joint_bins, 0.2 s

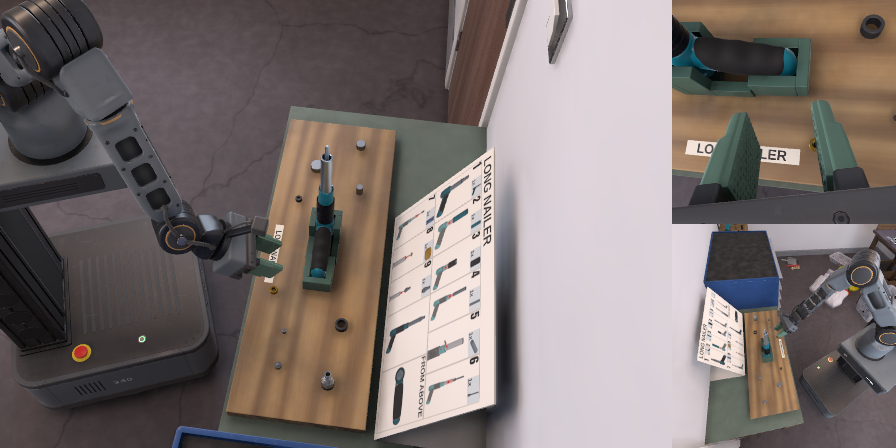R joints 57 40 117 -68 -37 -151, 415 -356 111, 76 -13 -64, -18 -98 -1, 39. Torso joints 484. Camera 356 -950 1132, 16 52 -84, 97 -26 2

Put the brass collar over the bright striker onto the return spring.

135 144 119 127 124 120 105 128
